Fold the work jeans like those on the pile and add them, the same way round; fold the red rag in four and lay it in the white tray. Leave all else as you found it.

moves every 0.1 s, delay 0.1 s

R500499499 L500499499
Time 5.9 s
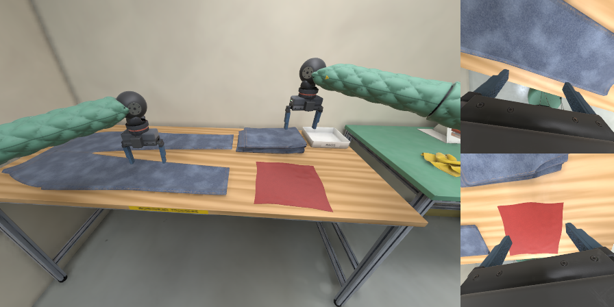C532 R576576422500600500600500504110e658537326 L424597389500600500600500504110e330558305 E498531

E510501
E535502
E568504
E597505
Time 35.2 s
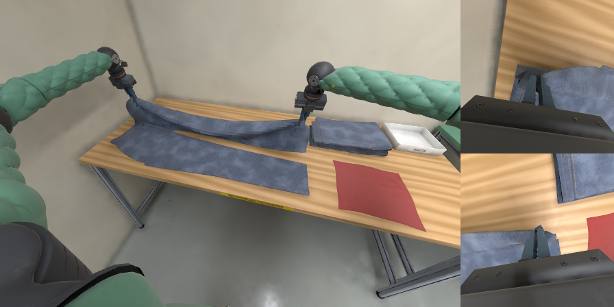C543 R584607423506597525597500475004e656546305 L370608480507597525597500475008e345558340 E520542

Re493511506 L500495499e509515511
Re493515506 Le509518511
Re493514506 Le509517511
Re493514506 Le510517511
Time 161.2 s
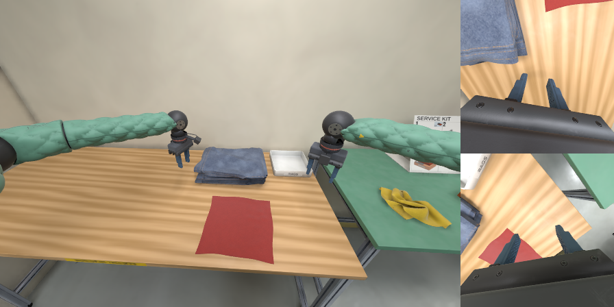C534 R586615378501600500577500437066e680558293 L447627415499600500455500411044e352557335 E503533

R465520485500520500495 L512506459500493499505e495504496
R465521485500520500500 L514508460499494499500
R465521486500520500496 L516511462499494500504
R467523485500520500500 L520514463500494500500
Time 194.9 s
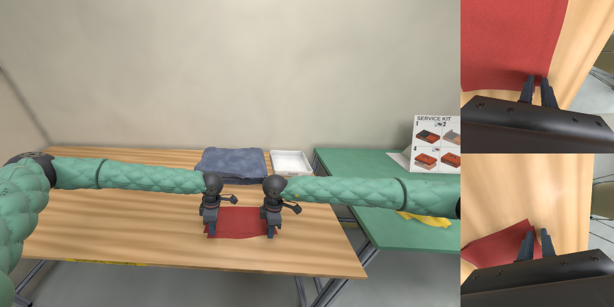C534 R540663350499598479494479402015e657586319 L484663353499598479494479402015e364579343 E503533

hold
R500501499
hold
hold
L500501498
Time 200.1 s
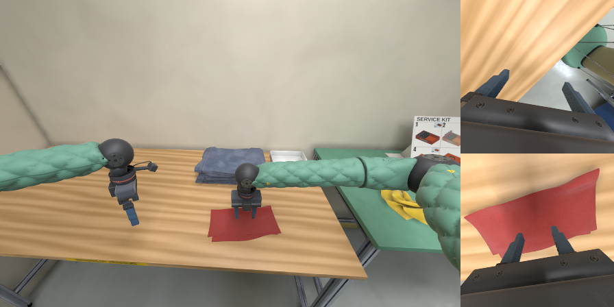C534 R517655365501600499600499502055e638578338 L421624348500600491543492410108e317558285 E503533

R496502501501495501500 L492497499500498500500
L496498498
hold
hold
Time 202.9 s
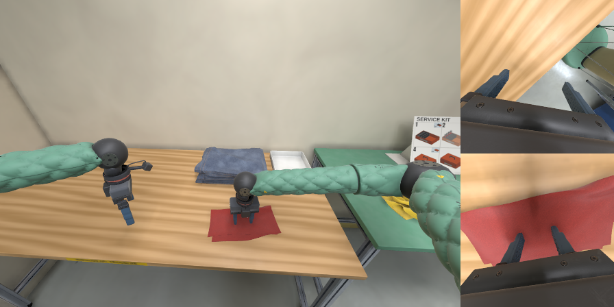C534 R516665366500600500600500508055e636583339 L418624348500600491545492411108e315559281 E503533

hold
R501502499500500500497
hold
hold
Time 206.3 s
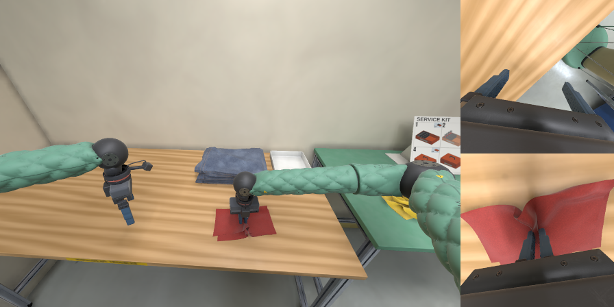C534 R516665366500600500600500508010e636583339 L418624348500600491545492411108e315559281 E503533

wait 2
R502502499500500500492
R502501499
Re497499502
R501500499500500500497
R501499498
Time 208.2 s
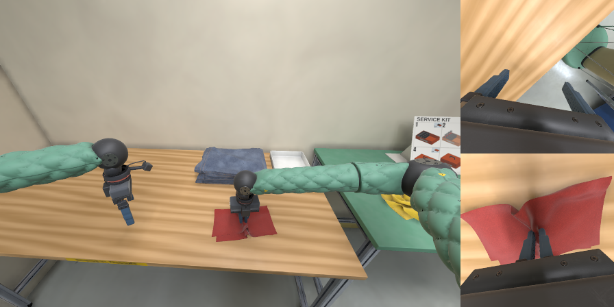C534 R516663366500600500600500508009e637582339 L418624348500600491545492411108e315559280 E503533

R500496499
R500493499
R501489499
R501486499
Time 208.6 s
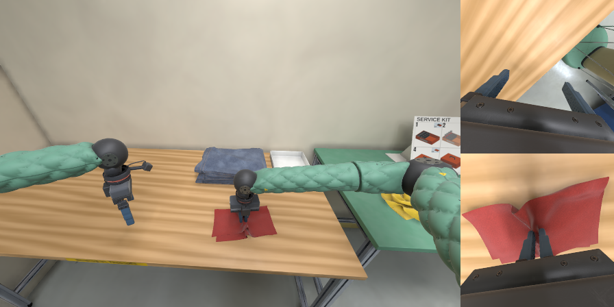C534 R516661366500600500600500508009e637581339 L418624348500600491545492411108e315559280 E503533

R501481499
R501478500
R501477500
R501478499
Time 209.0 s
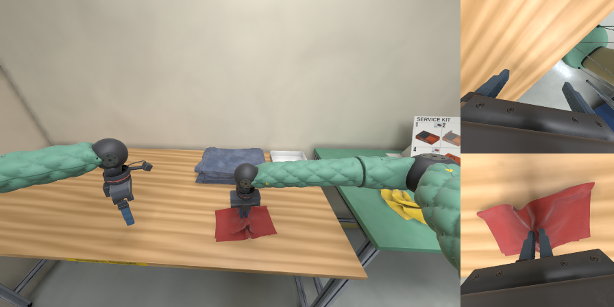C534 R516654366500600500600500508009e637578339 L418624348500600491545492411108e315559280 E503533

R501477499
R501476499
R501477499
R501477499500501500500
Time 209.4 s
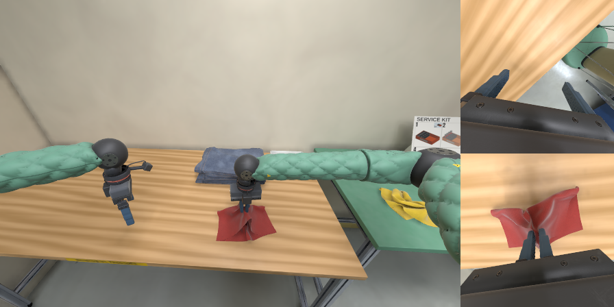C534 R516645366500600500600500508009e638573339 L418624348500600491545492411108e315559280 E503533

R501476500
R501476500
R501477499e497486503
R501477499e499487502
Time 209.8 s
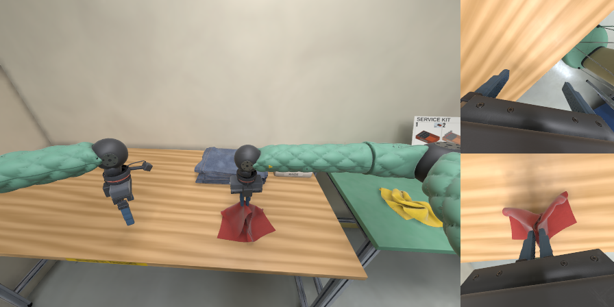C534 R516636366500600500600500507009e639569339 L418624348500600491545492411108e315559280 E503533

R501476499
R501478499
R501480499
R501483499
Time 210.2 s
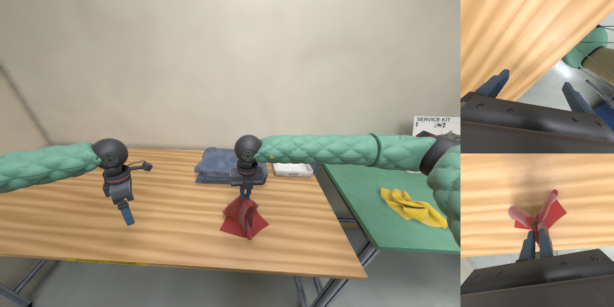C534 R516626366500600500600500507009e639562339 L418624348500600491545492411108e315559280 E503533

R501488499
R501491499
hold
R501497499
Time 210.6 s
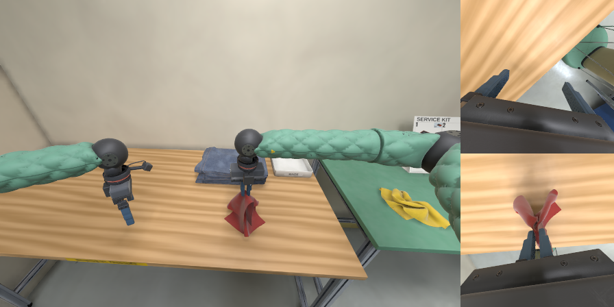C534 R516623366500600500600500507009e639561339 L418624348500600491545492411108e315559280 E503533

hold
hold
hold
hold
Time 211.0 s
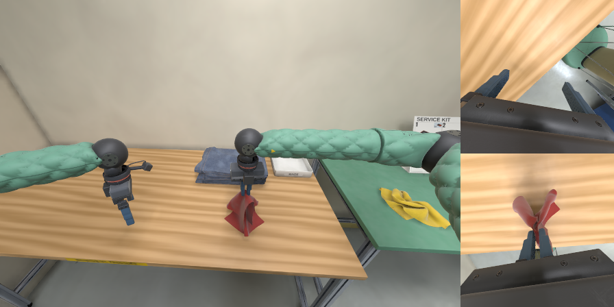C534 R516623366500600500600500507009e639560339 L418624348500600491545492411108e315559280 E503533

hold
hold
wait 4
R501499503501500500500
R501500507502500500500
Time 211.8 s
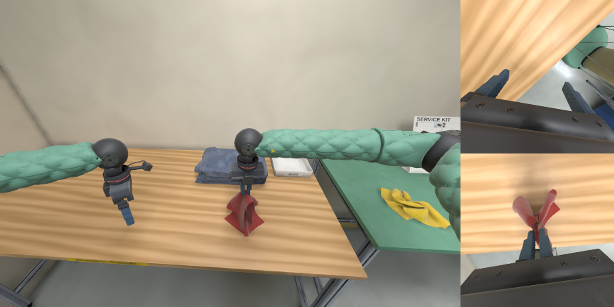C534 R516623366500600500600500507009e639560339 L418624348500600491545492411108e315559280 E503533

R502501513503501500500
R502503518504501500500
R503505523506501500500
R503506525506501500500
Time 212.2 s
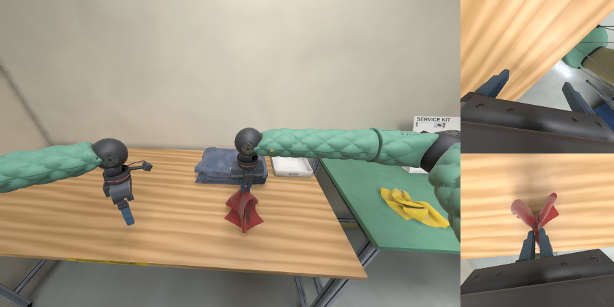C534 R517624372500600503600500506009e639561340 L418624348500600491545492411108e315559280 E503533

R503508526506502500500
R503511527505502500500
R503513526505501500500e491506505
R503515526505500500500e491507505
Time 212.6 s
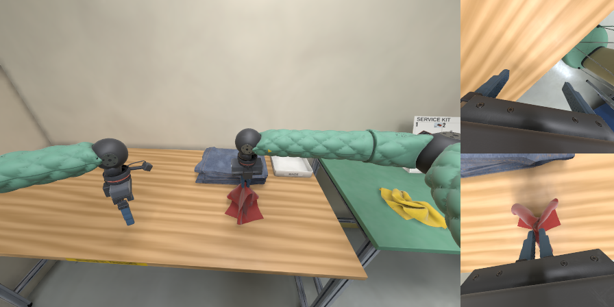C534 R517628383501599511600499504009e638562340 L418624348500600491545492411108e315559280 E503533

R502516524505500500500e492507505
R502519521505501500500e491512505
R503519520505501500500
R503521518505500500500
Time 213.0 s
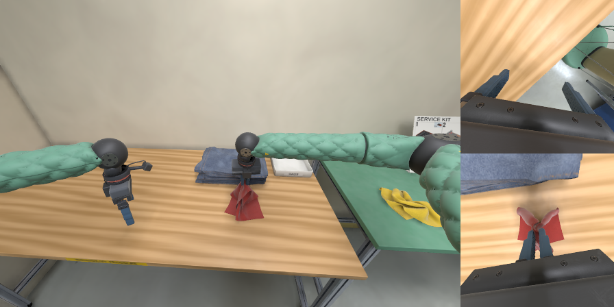C534 R518634393501599517600498503009e636564341 L418623348500600491545492411108e315559280 E503533

R502523516505500500500
R501525514504500500500
R501526511503500500500
R501525508502500500500
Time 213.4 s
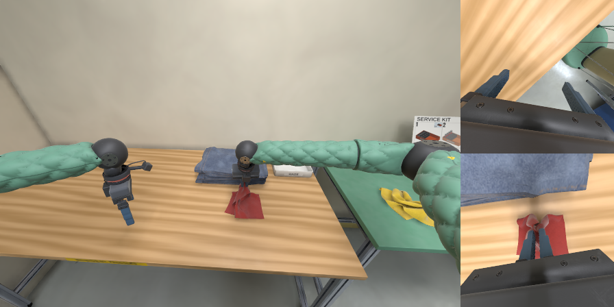C534 R519645400502597523600498503009e634570342 L418624348500600491545492411108e315559280 E503533

R501522505
R502519503
R501513501
R501510500
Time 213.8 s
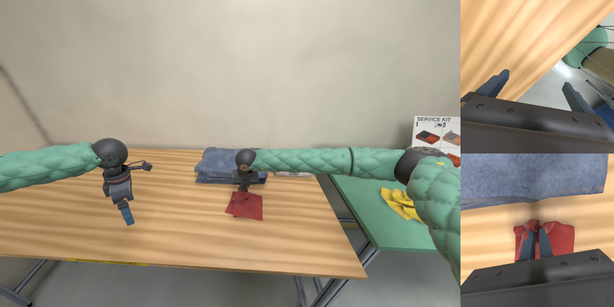C534 R519654403502597524600498503009e633575342 L418624348500600491545492411108e315559280 E503533

R501504500
hold
hold
R501497499500500500510 L507499501500499500493
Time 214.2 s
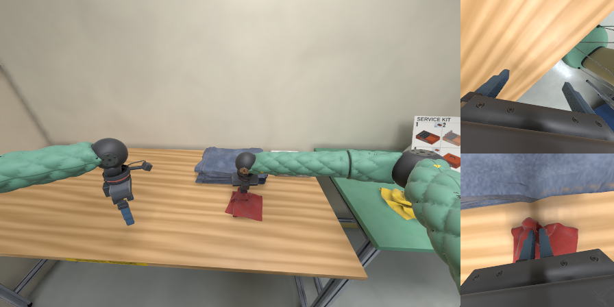C534 R519657403502597524600498503009e632576342 L418624348500600491545492411108e315559280 E503533

R501495498500500500517 L513500504500497499500
R501494498 L519501506500496498500
R501494498 L520501507500495498493
R501495498 L519501506500495498500
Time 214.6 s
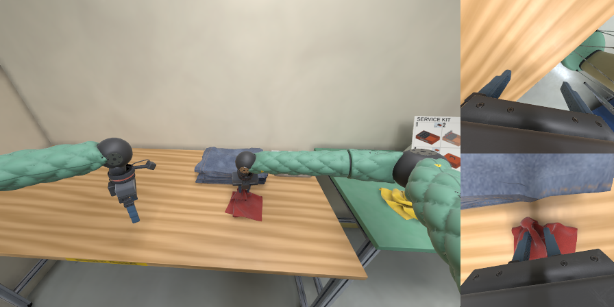C534 R519656403502597524600498503026e633576342 L423624350502600491548491413094e318559287 E503533

R501495497 L517501505500496498493
R500493496499500501500 L515501505500496499500e508499519
R500489496498500502497 L516502506500496499493e509499520
R501485494497500504500 L521503509499495498500e512500525
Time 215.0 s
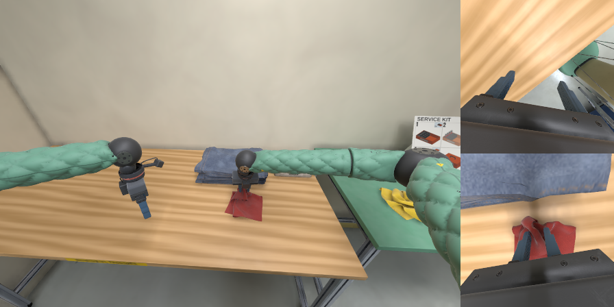C534 R519654402501597524600498503026e633575342 L429625352505599491553489416087e320559291 E503533

R502482492496500505495 L528505512498493497493
R503482490496500505500 L536507516497490497500
R504485489495501506500 L541510518497489496493
R506490487495502507500 L544511519497488495500
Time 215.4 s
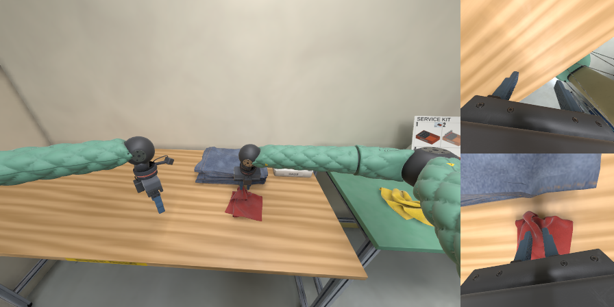C534 R519648400496598519600504503021e637573340 L439628357509599489561485422073e325559302 E503533

R507495484495502508496 L546511519497488495493
R510500482496503508500 L546512519497487495500e530511539
R511501482497503508500 L545513519498488495493e531509537
R513501481497503508500 L545514518498488495500
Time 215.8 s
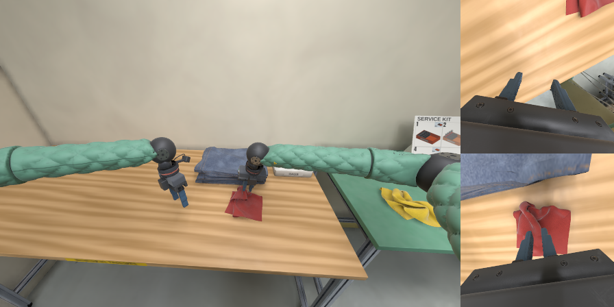C534 R522646394486598513599514499017e643575334 L457633365517597486572478434059e336563317 E503533

R513503480496503509496 L545514517497488496493
R513503480496503509500 L546514518497488495500
R513504481497503508500 L547514518497489495493
R511505481497503508500e517508482 L550516518497490495500e538517532
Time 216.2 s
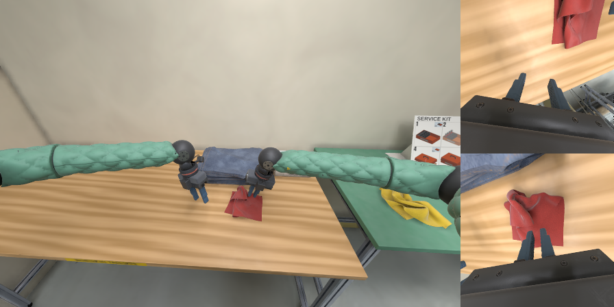C534 R526648386475596509596526494013e653579326 L475639373526595485580470449045e347568330 E503533

R509505483497503508500 L551516518498491495493e540516531
R507507485497503507500 L548517517498491495500e537520526
R505510487497502505500 L541519513498491495493e532522520
R502513489 L527521508498493496500e522521512
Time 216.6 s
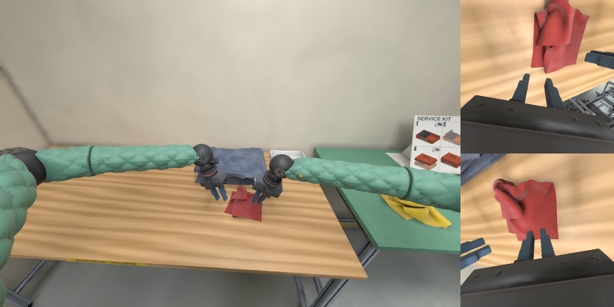C534 R530651380465593507593536488013e660582318 L495646381534593485584463461031e361575341 E503533

R501514492 L514521504499496497493e513517506
R500513494 L505520501500498498500
R499509496 L501515499500499499495
L500508498
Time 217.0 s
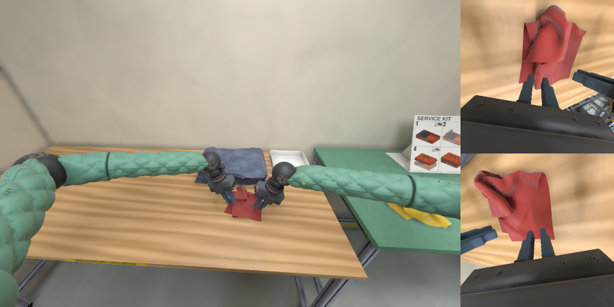C534 R531656376463593505592537487013e661585315 L503655383539591485585458468017e367581344 E503533

L500502499
hold
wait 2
R499499499
R498499499 L498499499
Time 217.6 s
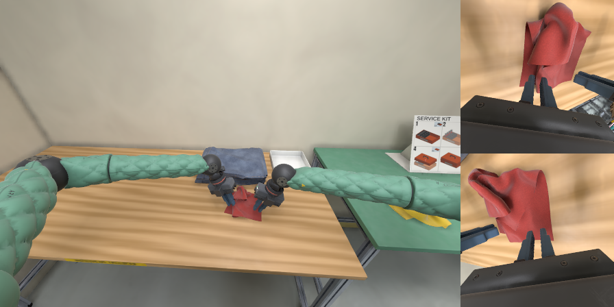C534 R531658376463593505592537487013e661585315 L504658383539591485585458469012e367582344 E503533

hold
hold
hold
R499503499 L500502500
R498507500 L501506501
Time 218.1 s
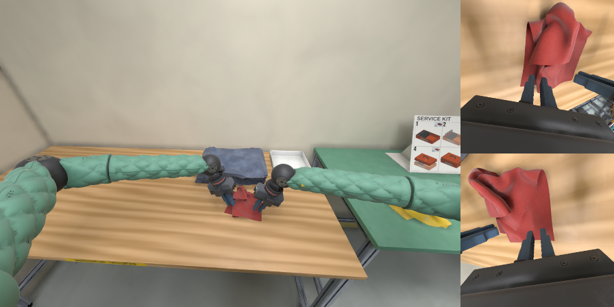C534 R530658376463593505592537487013e661585316 L503658383539591485585458469012e367582344 E503533

R498509500 L502509501
R498508501 L502509502
R499507500 L501506501
R499504500 L500503500
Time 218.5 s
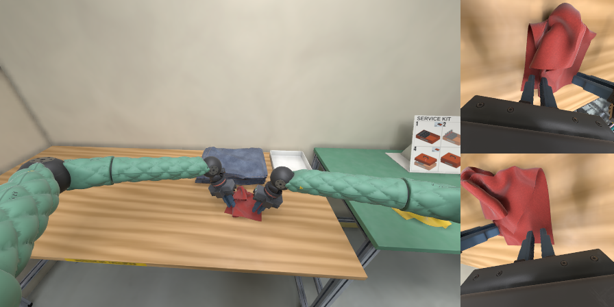C534 R530662376463593505592537487013e660587316 L504662384539591485585458469012e368584344 E503533

R499502499 L499502499
R499502499 L499502498
R501502497 L498502496
R502502494 L496502494500499500500
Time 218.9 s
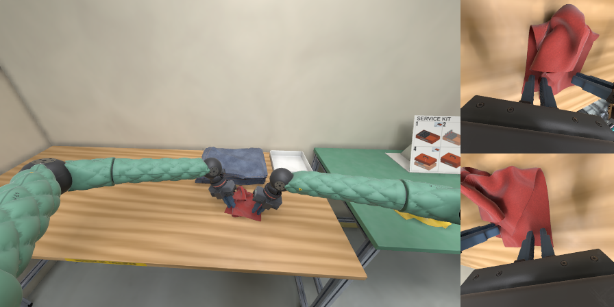C534 R530663377463593505592537487013e660588316 L504663385539591485585458469012e369585344 E503533

R504502491 L494502490500498500500
R505502488 L493502487500497500500
R507502484500499500500 L491502483500497500500e491500494
R508502481 L489502480500497500500
